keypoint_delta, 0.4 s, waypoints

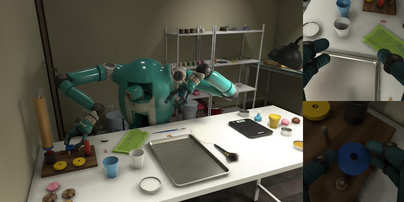R -432 594 1046, -54 59 -60, -81 -17 56, 42, tips 0 -31 146, 12 26 146, -12 31 147. L 90 385 1064, -71 61 -36, -44 1 90, 65, tips 0 42 145, 12 -40 146, -12 -40 146. Base. Camera 652, -1 33 94, 100 3 0

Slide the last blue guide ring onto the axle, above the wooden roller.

R499428498487498509512503492t500507499i500498500m500491499 L500501500498499505502499496t500500500i500500500m500500500 B500500500
